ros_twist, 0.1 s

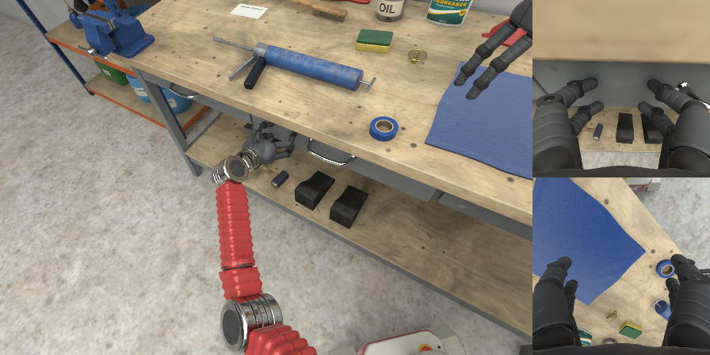R 569 -111 332, 0 0 -100, 0 100 0, 126, tips 18 -74 147, 18 74 147, -18 74 147, -18 -74 147. L 810 257 49, 67 -66 -34, -71 -71 0, 64, tips 18 42 146, 18 -39 146, -18 -33 146, -18 33 146. Camera 233 339 690, 56 -1 -83, -19 -97 -12

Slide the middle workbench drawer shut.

right_twist: {linear: {x: 0.000, y: 0.000, z: 0.000}, angular: {x: 0.00, y: 0.00, z: 0.00}}
right_gripper: {position: 0.126}
right_thumb: {thumb_x: 0.000, thumb_y: 0.000, thumb_z: 0.000}
right_index: {index_x: 0.000, index_y: 0.000, index_z: 0.000}
right_middle: {middle_x: 0.000, middle_y: 0.000, middle_z: 0.000}
right_ring: {ring_x: 0.000, ring_y: 0.000, ring_z: 0.000}
left_twist: {linear: {x: 0.036, y: -0.033, z: 0.005}, angular: {x: 0.00, y: 0.00, z: 0.00}}
left_gripper: {position: 0.063}
left_thumb: {thumb_x: 0.000, thumb_y: 0.000, thumb_z: 0.000}
left_index: {index_x: 0.000, index_y: -0.022, index_z: 0.002}
left_middle: {middle_x: 0.000, middle_y: -0.018, middle_z: 0.000}
left_ring: {ring_x: 0.000, ring_y: 0.020, ring_z: 0.000}
